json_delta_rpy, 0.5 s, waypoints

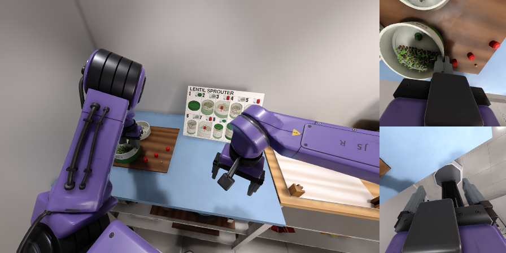R 358 23 239, 0 0 -100, 0 -100 0, 94. L 406 500 84, 1 0 -100, 35 -94 0, 4. Base. Camera 124 40 631, 66 35 -67, 47 -88 0

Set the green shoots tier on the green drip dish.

{"right": {"position": {"x": -0.2, "y": -0.5, "z": 0.1}}, "left": {"position": {"x": -0.3, "y": -0.7, "z": -3.7}, "rotation": {"roll": 0.2, "pitch": 0.1, "yaw": -0.3}, "grip": 0.00}, "base": {"forward": 0.2, "left": 0.0, "turn_left": 0.0}}
